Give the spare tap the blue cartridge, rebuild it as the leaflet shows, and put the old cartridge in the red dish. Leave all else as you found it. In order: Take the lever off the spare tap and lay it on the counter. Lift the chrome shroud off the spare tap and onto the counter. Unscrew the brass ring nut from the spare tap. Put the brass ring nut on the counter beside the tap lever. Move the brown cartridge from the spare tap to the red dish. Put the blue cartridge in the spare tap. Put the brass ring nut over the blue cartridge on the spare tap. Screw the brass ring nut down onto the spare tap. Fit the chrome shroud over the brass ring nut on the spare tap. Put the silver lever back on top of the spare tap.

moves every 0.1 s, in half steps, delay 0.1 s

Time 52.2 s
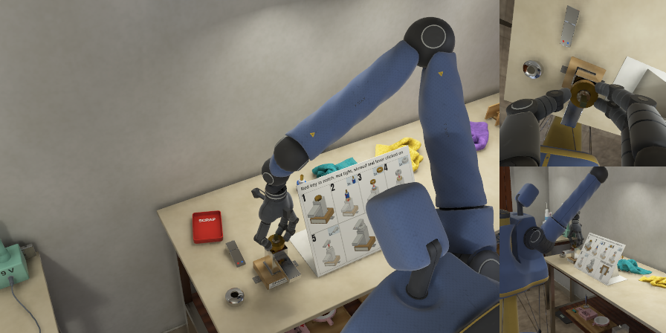C540 R516790515500600500573500569038t500470675i515530677m485531678e608648540

R500498498500460500500e499494494
R502498498500436500500
R502496498500420500500
R502496500500412500500e500488486
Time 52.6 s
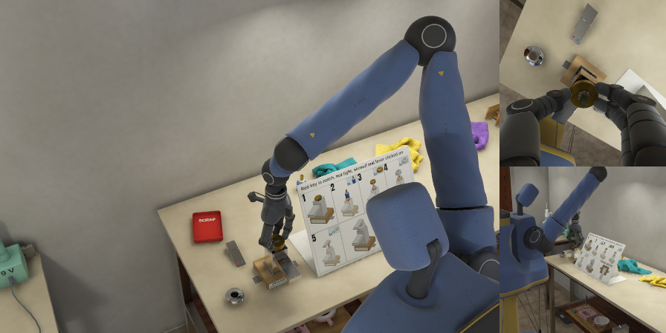C540 R516790514500600500539500592038t500470675i515529677m485531678e608647539

R502496500500414500500
R502496498500426500500
R502496500500444500500e501494492
R500498500500468500500
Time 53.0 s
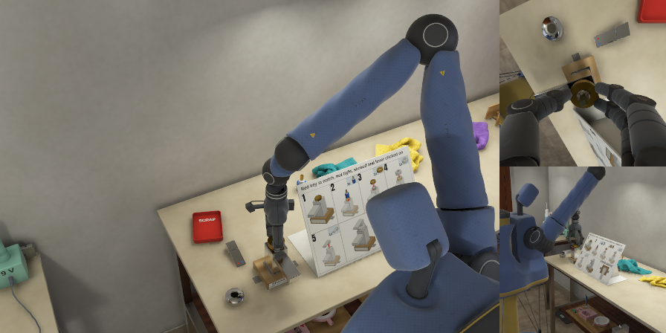C540 R516790514500600500487500599038t500469675i515529677m485530678e608644536

hold
R500498500500498500500
hold
hold
R500464500
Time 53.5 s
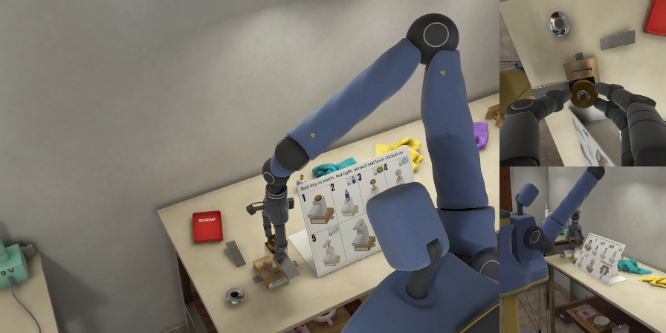C540 R516790514500600500482500598038t500469675i515529677m485530678e608644535

R500428500
R498406500502506500500e548482483
R496412503500514500500e539498503
R487452520500530498500e513512518
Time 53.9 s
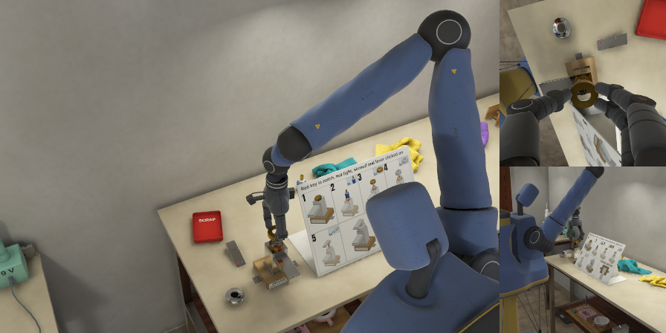C540 R516776515500600501484499599038t500470675i515530678m485531678e617641533

R475496542500548498500e486522528
R469538553500570498500e465538541
R469556557502590500500e463550552
R475564552502600500500e463556555
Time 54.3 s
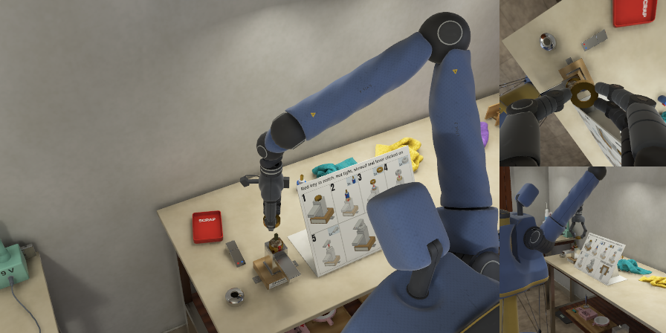C540 R511777524501600499524500597038t500470675i515530678m485531678e611647540

R476564548502602500500e467558555
R478562543504602501500e469560553
R477562541504602501500e471562552
R479564539502604500500e473566552
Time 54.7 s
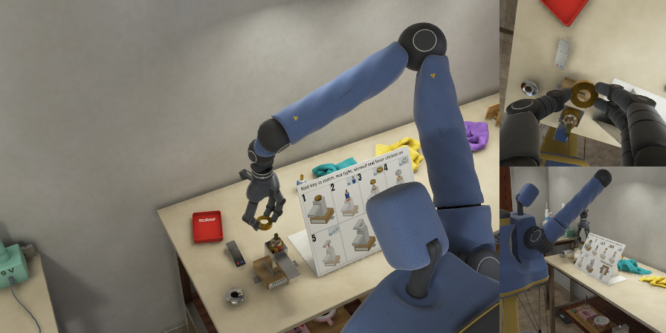C540 R506791535501600500583500555038t500470675i515530678m485531678e604659551

R479570539502602500500e471570550
R479580539502602500500e471576552
R481586537502596502500e471580550
R487586526502572502500e474574544
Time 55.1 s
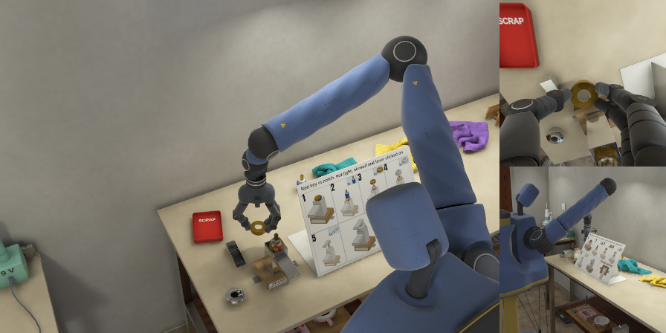C540 R502807543501600499599499485038t500470675i515530678m485531678e598674561

R494580513502546500500e474564534
R498556500502522500500
R499536496
R499514496
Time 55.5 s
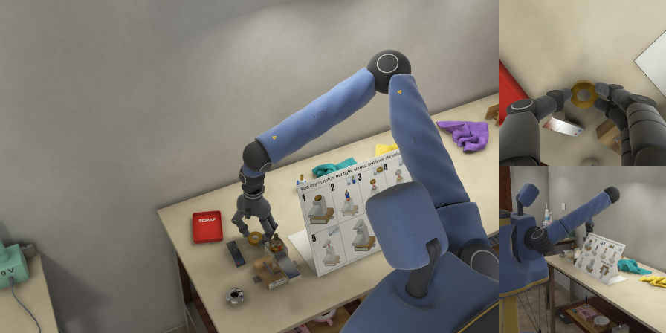C540 R500822547501600500590499456038t500470675i515530678m485531678e594684566

hold
hold
Rt500528489i500477492m500476492
R499498496t500510497i500492498m500492498
Rt500499500i500501500m500501500
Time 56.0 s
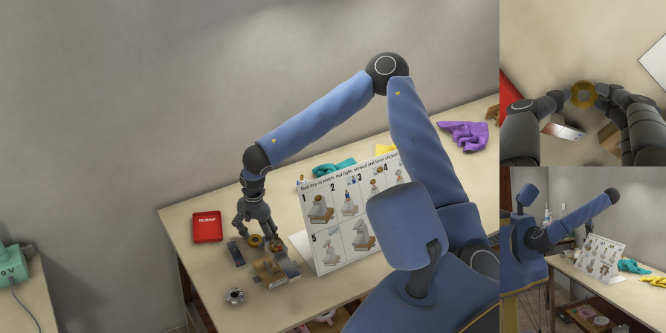C540 R500823546501600500590499456040t500469676i515530678m485531678e593684566

Rt500498500i500502500m500502500
Rt500497500i500503500m500503500
R499490496
R499464496
R501430496500504500500i500502500m500501500
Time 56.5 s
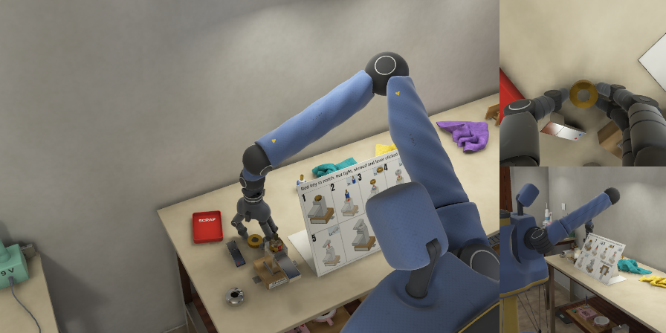C540 R500822546501600500590499457046t500465676i515533678m485534678e594683566

R503398492500528500500t500499500e531452478
R506380483500556498500t500499501e535448475
R512384470497578496500t500498501e534460481
R517398463495592495500e535474489
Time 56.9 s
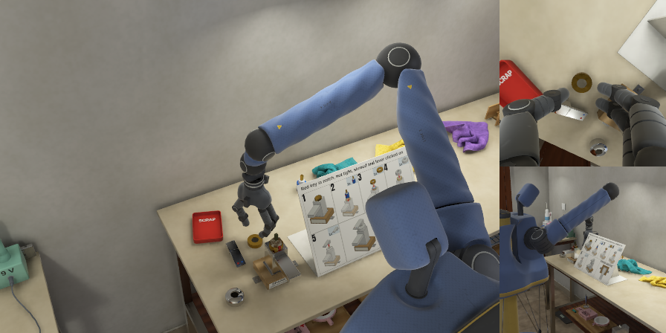C540 R501801544500600500575499434048t500464676i515535678m485535678e602672561

R519414459495598495500i500501500e536484495
R519422459495598497500e538490499
R520428457496594499500e541494503
R522432455494592499500e543498504
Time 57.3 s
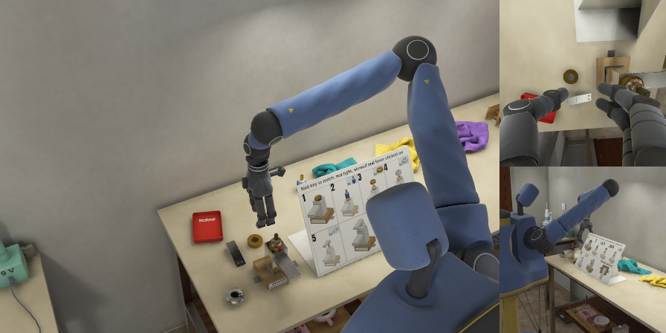C540 R506783536500600496516496401049t500463677i515535678m485535678e611669560

R524436452494590499500e543500504
R523438450494588499500e543500504
R527444446496586501500e545500502
R530454437496584501500e543500502
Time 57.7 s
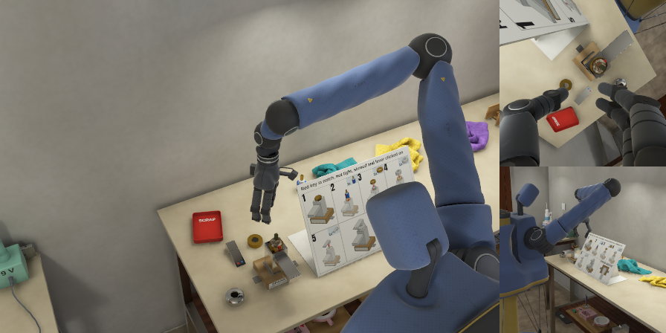C540 R511770527496600493454492412049t500463677i515536678m485535678e620668560

R530478439496578503500e535508507
R523518450496566503500e521524517
R516560468496550501500e502542530
R508588485498534500500e487554536
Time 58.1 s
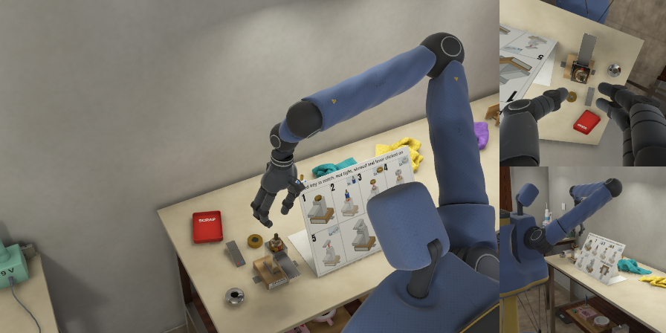C540 R517770516491599495416490447050t500463677i515536678m485535678e624671563

R501592494498518500500e483552535
R501574494
R501544496
R501518496
